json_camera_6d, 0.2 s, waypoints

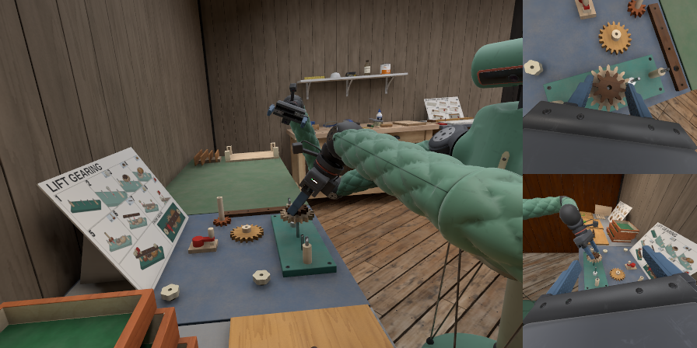R 85 -191 958, -21 42 -88, -93 -35 5, 110. L 93 82 727, -48 75 46, 43 -25 87, 58. Base. Camera 380, -7 -97 -25
{"right": {"position": [0.085, -0.191, 0.958], "rotation": [0.290, -0.834, -0.469, -0.934, -0.354, 0.051], "gripper": 0.110}, "left": {"position": [0.093, 0.082, 0.727], "rotation": [-0.765, -0.611, 0.204, 0.432, -0.252, 0.866], "gripper": 0.058}, "base": [0.000, 0.000, 0.000]}

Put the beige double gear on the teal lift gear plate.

{"right": {"position": [0.085, -0.191, 0.958], "rotation": [0.292, -0.833, -0.470, -0.934, -0.355, 0.050], "gripper": 0.110}, "left": {"position": [0.094, 0.094, 0.732], "rotation": [-0.765, -0.611, 0.204, 0.432, -0.251, 0.866], "gripper": 0.048}, "base": [0.000, 0.000, 0.000]}
